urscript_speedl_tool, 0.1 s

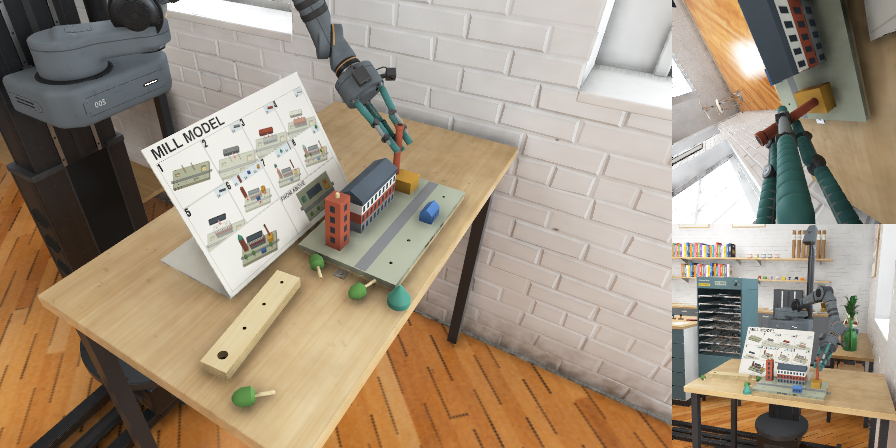R 145 526 971, 54 59 -60, -71 70 4, 23. Base. Camera 650, 0 61 79, 100 0 0

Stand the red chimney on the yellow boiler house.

speedl(in_tool([-0.021, 0.036, 0.031, 0.00, 0.00, 0.00]), a=5)
rq_move(225)
set_base([0.000, 0.000, 0.00])
